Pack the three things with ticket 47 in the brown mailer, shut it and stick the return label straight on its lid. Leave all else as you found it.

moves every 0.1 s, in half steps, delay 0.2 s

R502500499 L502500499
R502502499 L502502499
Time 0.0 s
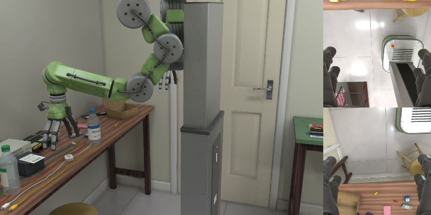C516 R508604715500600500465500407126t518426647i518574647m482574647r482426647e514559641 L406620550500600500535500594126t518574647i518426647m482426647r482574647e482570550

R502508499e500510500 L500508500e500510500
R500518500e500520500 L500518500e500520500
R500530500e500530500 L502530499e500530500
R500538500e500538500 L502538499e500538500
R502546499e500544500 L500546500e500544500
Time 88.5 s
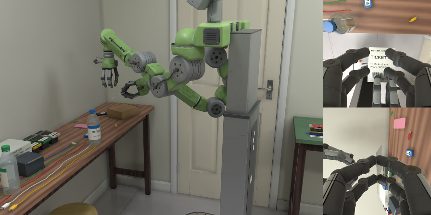C516 R448612704411534530532594489000t518493646i518505646m482505646r482494646e569630690 L428601705500600501531499595024t518520646i518480646m482480646r482520646e477563652

B543476471
B547474468
Rt500511494m500487493 B551472466
B553471464
B554471463
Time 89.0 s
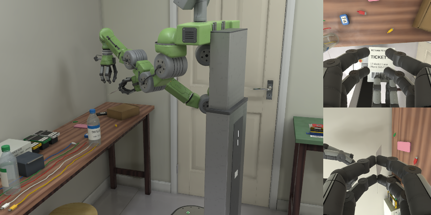C516 R440613740415534540531594485000t518493646i518505646m482505646r482494646e559630713 L421601743500600500542500591024t518520646i518480646m482480646r482520646e463563687

B552472464
B549473466
B545476469
B540479473
B533483478
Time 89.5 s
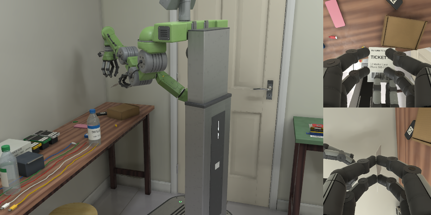C516 R436613782421534551529594481000t518493646i518505646m482505646r482494646e551630739 L418602788500600500554500584024t518520646i518480646m482480646r482520646e452563726

B525487483
B517491488
hold
hold
hold
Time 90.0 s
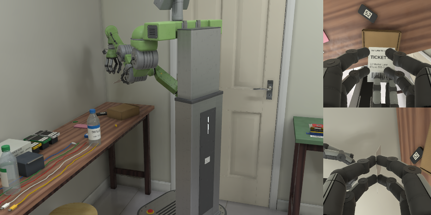C516 R437613803424534556527594479000t518493646i518505646m482505646r482494646e549630750 L418601810500600500559500581024t518520646i518480646m482480646r482520646e449563742

hold
hold
hold
hold
hold
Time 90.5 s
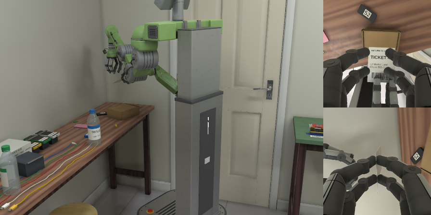C516 R437612802425534556527594480000t518493646i518505646m482505646r482494646e548630750 L419601809500600500559500581024t518520646i518480646m482480646r482520646e449563743

hold
hold
R494510492 L489506499501500502500
R488528489 L476518502503500503500
R487552485 L466540503505500503500
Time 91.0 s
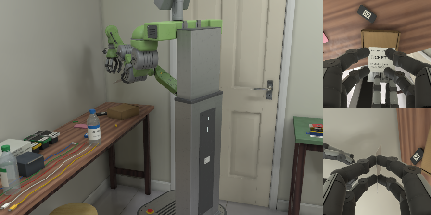C516 R437613802424534556527594480000t518493646i518505646m482505646r482494646e548631750 L419601809500600500559500581024t518520646i518480646m482480646r482520646e449563743

R489572481 L465562505507500505500
R501588486 L481580505507500505500
R512594495i500487494m500487494e522508495 L502590506e503586500
R516590507e530512493 L519594505e503550500
R513582515500502500500 L527594501499502498500
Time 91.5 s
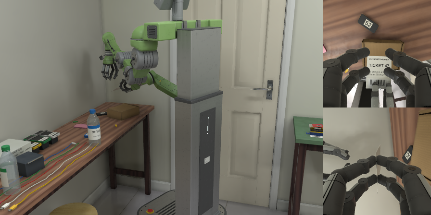C516 R434628799425534556527594480000t518493646i518505646m482505646r482494646e553634750 L411615811497600504559498581024t518520646i518480646m482480646r482520646e446575743

R506560516 L526586494497502497500
R500538513 L522580489495502497500
R498518504 L515560490495502497500
L508538491
L504516492499500498500
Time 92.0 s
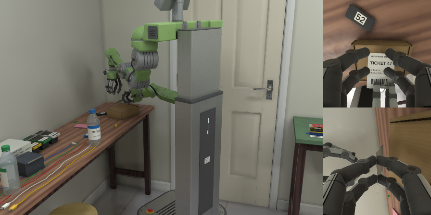C516 R437647803425534557527594479000t518494646i518505646m482505646r482494646e558636748 L417639811499600502560500580024t518520646i518480646m482480646r482520646e450590741

hold
R502498499
hold
R502502499
R502510499
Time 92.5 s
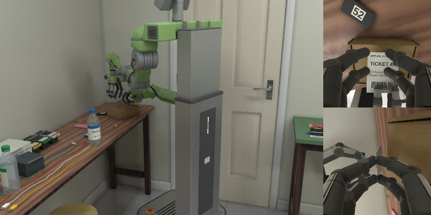C516 R437648803425534557527594479000t518494646i518505646m482505646r482494646e557636748 L418645810500600500561500580024t518520646i518480646m482480646r482520646e450592741

R504520499 L503500497
R509526498496502495500 L512508498
R510526497490502488500 L519518497
R507522496486500480500 L529530497
R505516496484500477500 L533536496
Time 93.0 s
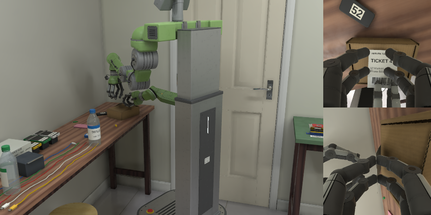C516 R438653803427538557530593477000t518494646i518505646m482505646r482494646e558637748 L420646810500600500561500579024t518520646i518480646m482480646r482520646e451593740

R503508495485500479500 L526540494
R500502494486500483500 L516536494
R500500497492500491500 L507532496
L505528496
R500500500 L502524496
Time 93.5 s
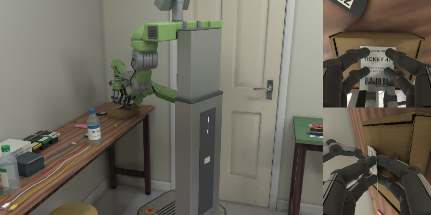C516 R439657802435557550545582465000t518494646i518505646m482505646r482494646e553635749 L426656809500600500561500580024t518520646i518480646m482480646r482520646e454600738

R498498501 L500520497
R497496503 L500524497500502500500
R494494502t500509495i500490495m500489495r500512494 L502528496r500501501
R494494502t500503499i500496499m500496499r500504499
R494494505t500499500i500501500m500499500r500499500 Lm500499501
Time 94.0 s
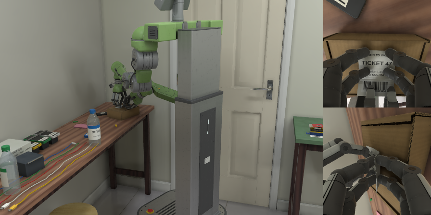C516 R439658803435557550546582465000t518493646i518505646m482507646r482495646e551635749 L426660810500600500561500579024t518520646i518480646m482480645r482519645e454602738

R494494505t500499500m500501500r500498500 Lt500496499i500506499m500505500r500496500
R494494502t500499499i500501499m500501499r500498499 Lt500492497i500512496m500510497r500490497
R494494502t500498499i500500499m500500499r500498499 L502526493t500489496i500516495m500514495r500486495
R496492501t500494499i500503498m500503498r500493499 Li500512496m500510496r500490496
Rt500492500i500505498m500504499r500491500 Lt500504503i500491503m500492503r500509503
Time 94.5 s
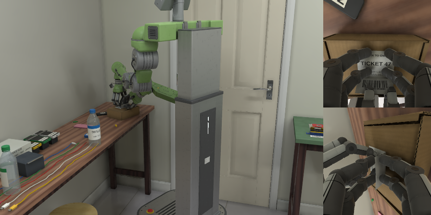C516 R437657804435557550545582465005t518491646i518512648m482511647r482492647e550635749 L426660810500600501562499579015t518517644i518487644m482486644r482513644e455603738

R505498496m500503498r500493500 Lt500510505i500487505m500488505
R511502491t500498501i500504500r500497500 Lt501512506
R514502488 Lt501512505i500489504m500491503r500510503
R517502486 Lt501512505i500489504m500491503r500509503
R520502483m500495498 Lt501513505i500488504m500491503r500508503
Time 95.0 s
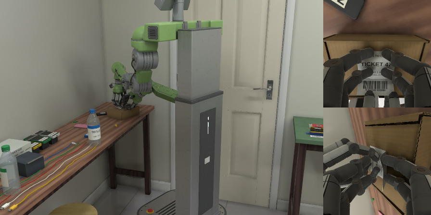C516 R439656803435557550545582465017t518483646i518516646m482521648r482484646e551635749 L426660810499600502561499579012t518515644i518487644m482485645r482516645e455603738

R525502479m500494497 Lt501514505i500487504m500491503r500508503
R526500478 Lt501513504i500488503m500492503
Rm500495496 Lt501512504i500490503
R508500491 Lt500509502
Ri500500501m500499500r500500501 L499528493t500508502r500502501
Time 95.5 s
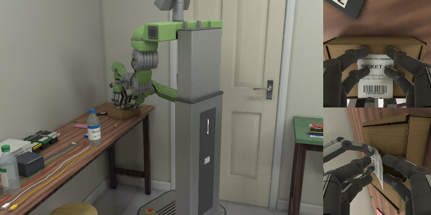C516 R443656800435557551545582465016t518484646i518516646m482516646r482484646e556634748 L426659810500600502561499579027t519522648i518479647m482479647r482522647e455603738

R498502501m500502501 Lr500501500
Rm500502502 Lt500507501i500494502
Lm500496502r500501500
R497504503m500501501 Lt500506501r500499500
R495504504 Li500495502m500497501
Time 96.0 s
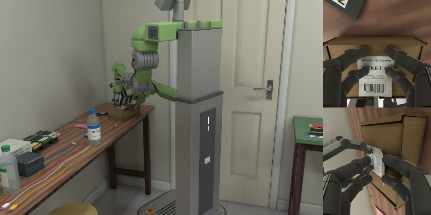C516 R443656799435557550545582465016t518484646i518516647m482515646r482484647e557634748 L426659810499600502561499579028t519522647i518479647m482479647r482523647e455603738

Lt500504501r500498500
Rm500501501 Lt499503501
Lt500499500i500500501m500502500r500496499
Lt500493498i500508498m500509498r500490497
R498504501 Lt500488496i500514495m500514495r500485495
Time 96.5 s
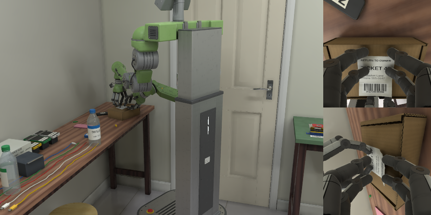C516 R443656799435557550545582465016t518484646i518516647m482515646r482484647e557634748 L426659810499600502561499579028t519523647i518479647m482479647r482522647e455603738

R509502495m500502501 Lt500487496i500516495m500516495r500486495
R521500485t500496500i500504500m500506501r500496500 Lt499499500i500496501m500495501r500506502
R534494472t500493500i500507500m500507500r500493500 Lt500504503
R536490468 L497518487t500506504
R520494480 L498518488t500506504i500491503m500491503r500508503
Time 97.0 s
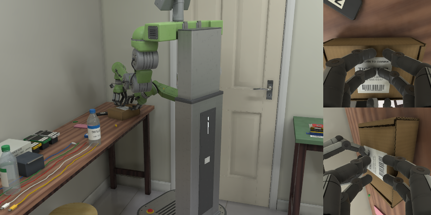C516 R447656797435557550545582465020t518482646i518517647m482519647r482482647e560634747 L426660811499600502562499579011t518516644i518489644m482489644r482512644e455604738

Li500493503m500493503r500506502
Li500494502m500494502r500505501
L498502501500500500500t500505502i500494502m500494502r500505501
R500500500 Lm500494502
L499502498i500495502m500495502r500501501
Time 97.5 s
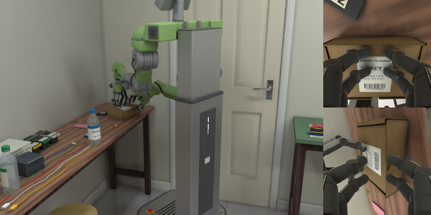C516 R451655794435557550545582465030t518477646i518523647m482523647r482477647e565632747 L426660810499600503561498579023t518519647i518480646m482481646r482521647e455603737

Lt500501500r500498500
hold
L500504494t500498499i500498501
L504498486496498498500
L509492477495496497500t500498499m500498501
L516492469i500501500m500501500
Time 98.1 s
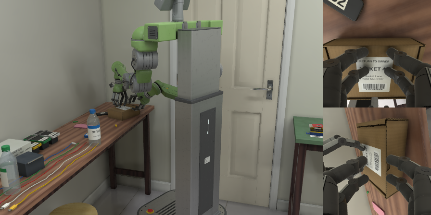C516 R451655794435557550545582465030t518477646i518523647m482523647r482477647e566632747 L426659810499600501561499579028t519521647i518478648m482477648r482521647e455603737

L520498468i500502499m500503499
L516518476i500503499
R500500497 L507532489
L502530496i500501500
L502526499m500501500
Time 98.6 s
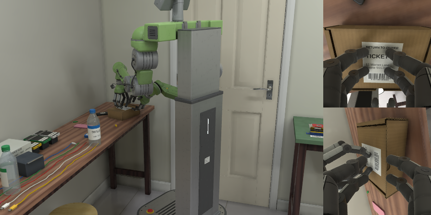C516 R451655793435557550545582465030t518477646i518523647m482523647r482477647e566632747 L429660804499600501560499580025t519520647i518479646m482479647r482521647e457607732

L502510499m500502500
L502492499i500502501r500499500
L508488506
L514492514
L513512510
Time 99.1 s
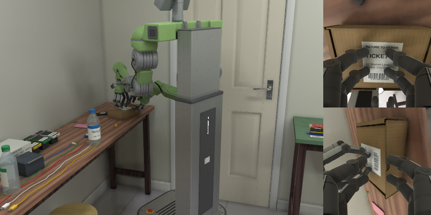C516 R450656794435557550545582465030t518477646i518523647m482523647r482477647e566633747 L430659805500600500560500580024t519520647i518480647m482480647r482520647e457606733

L504532502i500499500m500499500
L500530497i500499500
L499526496
L499510496r500501500
L502492493
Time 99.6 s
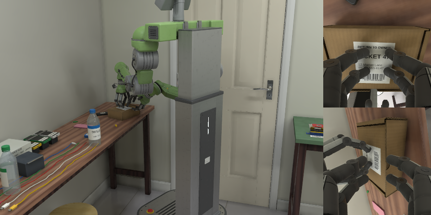C516 R451655793435557550545582465030t518477646i518523647m482523647r482477647e566632747 L431660807499600502560499580023t518519646i518480646m482480646r482519646e458606735

L523490478
L546494464
L538514468
L517530486
L502530496
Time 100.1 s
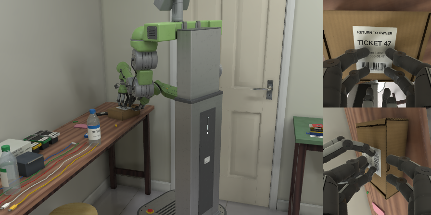C516 R451655794435557550545582465030t518477646i518523647m482523647r482477647e566632747 L438660802500600501560499580024t519520647i518480646m482480647r482520647e462609729

L500526497
L500510497
L500492494t500498499i500502500m500503499r500496499
L495488488t500494498i500508498m500509497r500491497
L487492482t500501500i500500501m500500501r500500501
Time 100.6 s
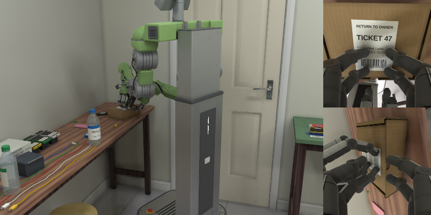C516 R451656793435557550545582465030t518477646i518523647m482523647r482477647e566632747 L438660802500600501560500580024t519520646i518480646m482480646r482520646e462610729

L490514482t500502501i500498501m500498501r500503501
L497532490
L500528497
Lt500502501
Li500497502m500498501
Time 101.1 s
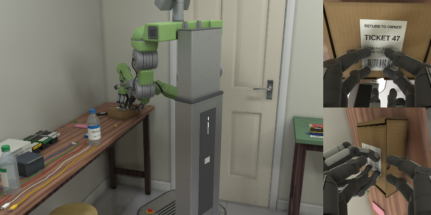C516 R451655793435557550545582465030t518477646i518523647m482523647r482477647e566632747 L436660799500600502560499580020t519519646i518482645m482481646r482519646e461610727

Li500496503r500502501
R498500501t500498500i500502499m500502499r500498499 L500526497t500503502r500503501
R508500501t500493500i500508499m500507499r500493499 L500512497496500498500i500495503m500498502
R520500499t500487500i500513500m500513500r500487500 L499494496t500507502i500492503m500494502r500506501
R532500494t500487500i500513500m500513500r500487500 L498468494t499514501i500484502m500488501r500511500
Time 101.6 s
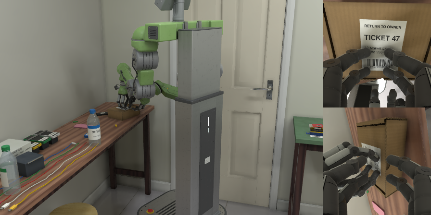C516 R452655793435557550545582465034t518475646i518525646m482525646r482475646e567632747 L436660799499600501560499580020t519519646i518483646m482480646r482520646e461610727

R540500492 L494442492t500518500i500478501m500485500r500514500
R546500490 L474436472t500514499i500484499m500486499r500514500
R546498490m500502500e542492488 L450446450t500507499i500492499
R536498490e534498490 L433458439i500499499
R526500494e525498492 L424464434
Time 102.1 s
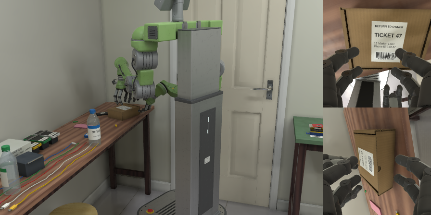C516 R462655792435557550545582465060t518462646i518537646m482538646r482463646e578629744 L430648794500600500560500580061t518538647i518461647m482464647r482536647e459604724

R516500497e515498496 L424468434
L429472437
R502500499 L446476451
L466484466
L483492483
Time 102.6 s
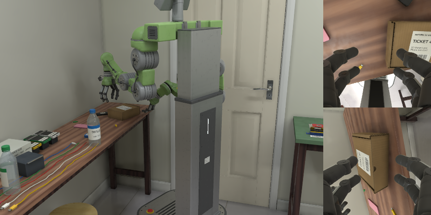C516 R466655791435557550545582465060t518462646i518538646m482538646r482462646e581629743 L412640778500600501560499580060t518538646i518462647m482462647r482537647e454600717

hold
hold
hold
L502498499
hold
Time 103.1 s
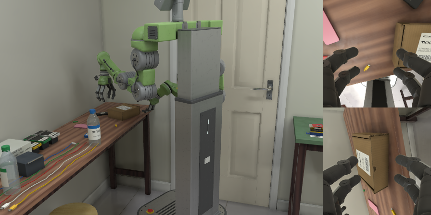C516 R466655791435557550545582465060t518462646i518538646m482538646r482462646e581629743 L409639775500600500560500580060t518538646i518462647m482462647r482537647e452598715

R503498497
R503498495
hold
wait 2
R502498499
hold
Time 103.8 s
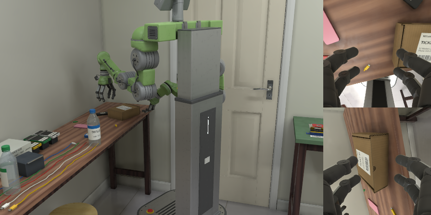C516 R466655791435557550545582465060t518462646i518538646m482538646r482462646e582629743 L409639775500600500560500580060t518538646i518462647m482462647r482537647e452598715

hold
hold
hold
hold
hold
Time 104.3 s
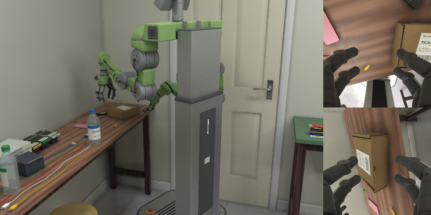C516 R466655791435557550545582465060t518462646i518538646m482538646r482462646e582629743 L409639775500600500560500580060t518538646i518462647m482462647r482537647e452598715

done
